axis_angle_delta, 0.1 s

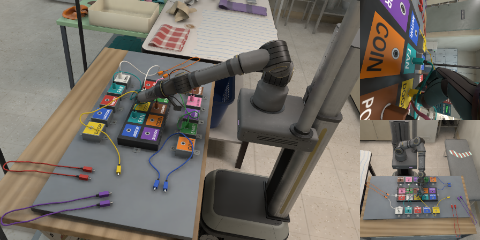R 578 186 73, 42 -53 -74, 84 54 8, 0, tips 9 30 103, 14 49 106, 6 38 53. Base. Camera 346 1114 780, 6 -77 -63, -99 -15 9

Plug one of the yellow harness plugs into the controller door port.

position: 0.1 -0.1 0.1; rotation: -0.75 0.66 0.02 0.2; gripper: 0.0; thumb: 0.5 1.2 -0.5; index: 0.3 -1.5 -0.8; middle: 0.0 -0.1 0.4
base: 0.0 0.0 0.0
